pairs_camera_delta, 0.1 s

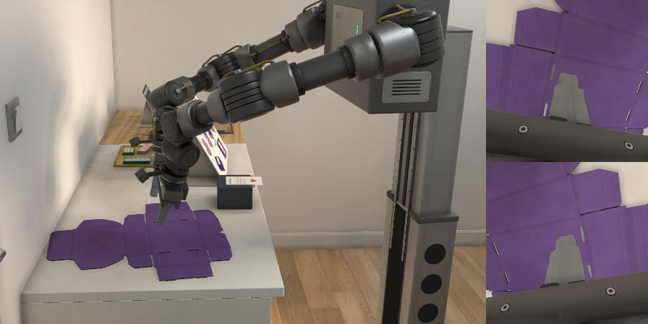R -256 88 1805, -21 98 6, -21 -10 97, 0. L -213 150 1617, -30 85 43, -20 -50 84, 0. Base. Camera 745, 1 -95 -31

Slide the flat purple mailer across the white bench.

R: position x=+5 y=+16 z=-6 rotation rx=-1.8 ry=-0.2 rz=-1.1 | L: position x=+0 y=+9 z=+17 rotation rx=+2.2 ry=+0.2 rz=-0.4 grip=+1 | base forward=+0 left=+0 turn_left=+0.0
